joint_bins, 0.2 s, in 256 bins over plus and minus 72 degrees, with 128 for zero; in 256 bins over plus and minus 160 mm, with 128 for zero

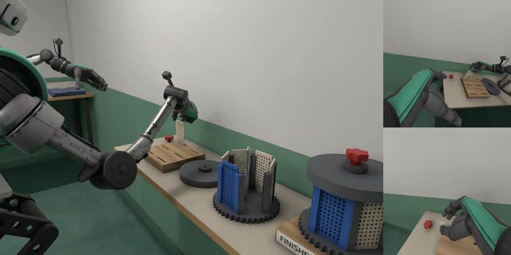R joints 50 12 -16 87 38 -66 45, 680 -62 144, 13 72 -68, 99 -17 1, 21, tips 15 29 125, 24 64 126, 6 65 125, -10 40 66, -21 39 60. L joints -14 81 39 121 112 -51 39, 473 242 262, -1 -76 -64, -100 0 2, 96, tips 15 12 123, 21 -106 124, 4 -106 125, -13 -107 122, -28 -104 102. Torso joints 192. Base. Camera -35 -868 413, 67 69 -28, 71 -70 -1

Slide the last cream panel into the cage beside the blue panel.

126 128 128 127 128 131 127 26 128 129 128 128 127 128 128 127 128 128 128 128 128 128 128 128 128 128 128 128 128 128 255 128 128 128 128 128 128 128 128 128 128 128 128 128 128 128 128 128 128 128
